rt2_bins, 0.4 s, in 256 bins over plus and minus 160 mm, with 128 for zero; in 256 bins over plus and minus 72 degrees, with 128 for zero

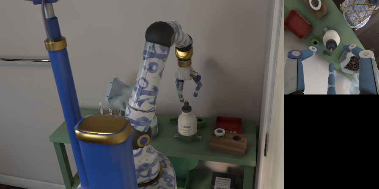R 481 -97 232, 0 0 -100, -29 96 0, 68, tips 0 -42 146, 36 21 146, -36 20 146. Base. Camera -772 -336 900, 84 30 -45, 29 -95 -10

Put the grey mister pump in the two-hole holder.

0 128 128 114 128 128 128 164 128 136 128 121 124 128 135 124 128 128 128 128
